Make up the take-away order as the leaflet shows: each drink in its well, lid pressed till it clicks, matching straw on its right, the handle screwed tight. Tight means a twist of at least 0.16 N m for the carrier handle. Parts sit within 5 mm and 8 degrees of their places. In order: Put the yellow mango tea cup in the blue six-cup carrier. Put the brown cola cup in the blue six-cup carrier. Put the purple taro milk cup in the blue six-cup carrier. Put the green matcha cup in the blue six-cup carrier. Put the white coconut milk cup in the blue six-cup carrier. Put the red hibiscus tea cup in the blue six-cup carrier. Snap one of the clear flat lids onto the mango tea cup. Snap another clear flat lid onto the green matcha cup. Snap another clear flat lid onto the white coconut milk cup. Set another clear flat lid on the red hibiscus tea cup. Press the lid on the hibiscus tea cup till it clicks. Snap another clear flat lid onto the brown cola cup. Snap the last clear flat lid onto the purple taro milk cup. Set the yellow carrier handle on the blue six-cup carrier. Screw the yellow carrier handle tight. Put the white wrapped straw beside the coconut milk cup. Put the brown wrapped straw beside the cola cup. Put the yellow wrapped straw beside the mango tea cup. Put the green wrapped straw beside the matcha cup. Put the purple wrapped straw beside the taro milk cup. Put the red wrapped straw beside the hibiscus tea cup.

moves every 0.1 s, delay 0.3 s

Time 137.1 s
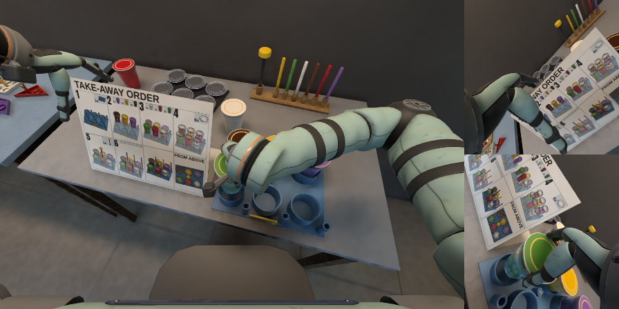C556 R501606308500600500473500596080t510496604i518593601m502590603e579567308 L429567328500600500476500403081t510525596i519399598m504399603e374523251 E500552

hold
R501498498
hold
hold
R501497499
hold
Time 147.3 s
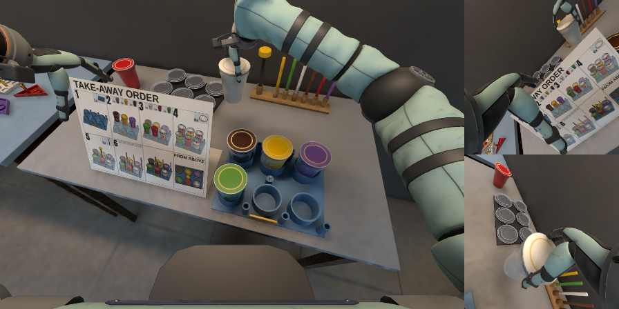C556 R503583378500600500473500596080t510495604i518590602m502589604e569554312 L429567328500600500476500403081t510525596i519399598m504399603e374523250 E500552

B500502497
B499508490
B497517479
B496526467
B496534457
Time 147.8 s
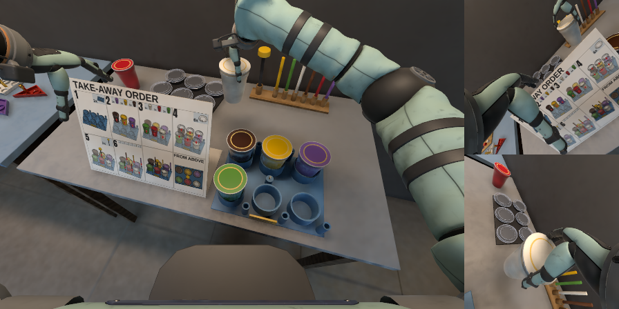C556 R503583378500600500473500596080t510495604i518590602m502589604e568554312 L429566328499600500476500403081t510525596i519399598m504399603e373523249 E500552

B495541448
B495548440
B495553433
B494557428
B494560424
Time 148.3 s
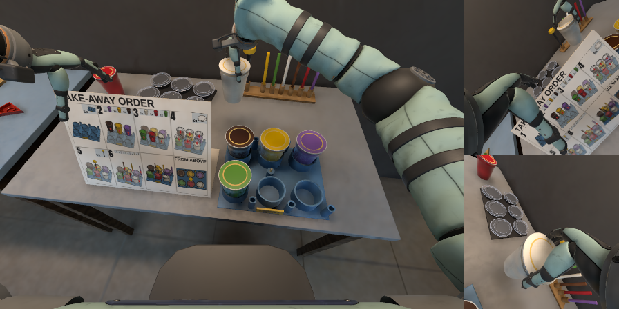C556 R503582378500600500473500596080t510495604i518590602m502589604e568554312 L429566328499600500476500403081t510525596i519399598m504399603e373523250 E500552

B495561422
B495561423
B494560425
B494558427
B495553432
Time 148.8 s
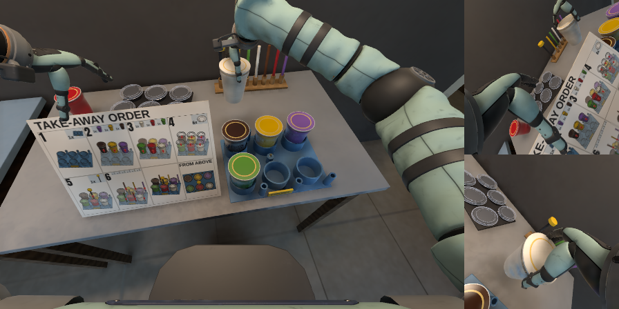C556 R503582378500600500473500596080t510495604i518590602m502589604e570554315 L429566328500600500476500403081t510525596i519399598m504399603e376523248 E500552

B495548440
B495541448
B496534457
B497526467
B498517478
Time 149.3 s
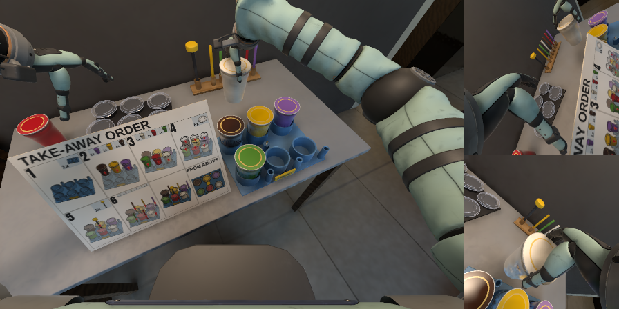C556 R504583378500600500473500596080t510495604i518590602m502589604e570554312 L430567328500600500476500403081t510525596i519399598m504399603e375523251 E500552

B499508489
hold
hold
hold
hold
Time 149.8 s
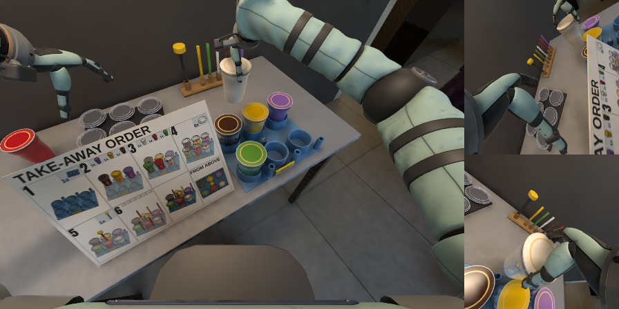C556 R504583378500600500473500596080t510495604i518590602m502589604e570554312 L430567328500600500476500403081t510525596i519399598m504399603e375523251 E500552

hold
hold
hold
hold
R514497494
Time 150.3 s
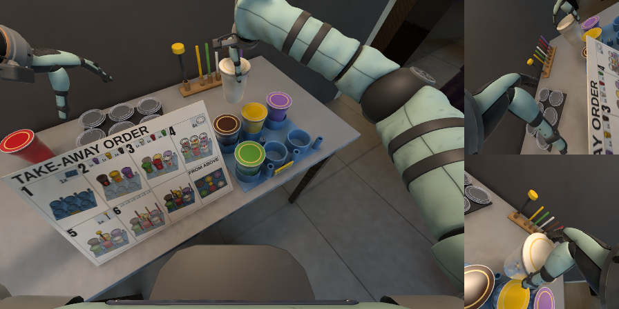C556 R503583378500600500473500596080t510495604i518590602m502589604e569554312 L429567328500600500476500403081t510525596i519399598m504399603e374523250 E500552

R527497489
R538497485
R545497483
R548498482
R549499481
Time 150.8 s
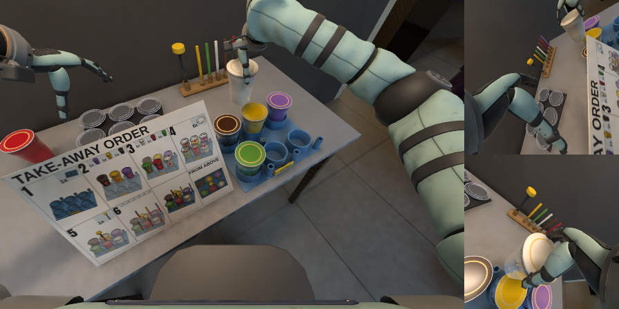C556 R511582375500600501473499596080t510495604i518590602m502589604e575554311 L429567328500600500476500403081t510525596i519399598m504399603e374523250 E500552

R550500481
R550502482
R549507482
R547513482
R544520483
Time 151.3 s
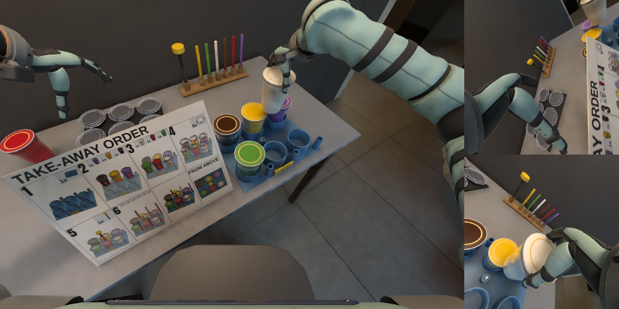C556 R539584365500600501473499596080t510496604i518590602m502588604e604557298 L429567328500600500476500403081t510525596i519399598m504399603e373523250 E500552

R538526485
R528530489
R517531493
R509525496 L499499499
R503517498
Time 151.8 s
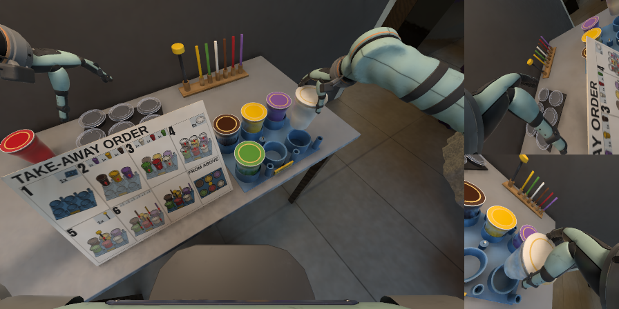C556 R560597357500600501473499596080t510495604i518590602m502589604e619562283 L429566328500600500476500403081t510525596i519399598m504399603e373523250 E500552

R500507499
hold
R500497498500499500500
hold
hold
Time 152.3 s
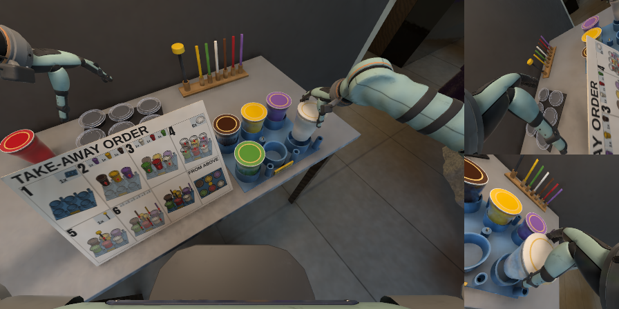C556 R562606357500600500473500596080t510495604i518590602m502589604e620566280 L429567328500600500476500403081t510525596i519399598m504399603e373523250 E500552

hold
R500497499
hold
R499497499
hold
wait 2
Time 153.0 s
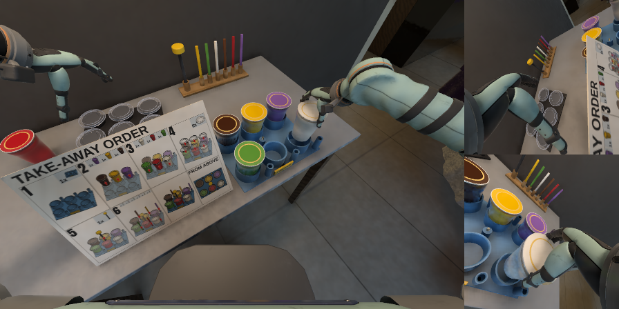C556 R562606357500600500472500596080t510495604i518590602m502589604e620566280 L429567328500600500476500403081t510525596i519399598m504399603e373523250 E500552

R500497499
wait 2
R499504497
R498512495
R498516496
R499518497
R500518498
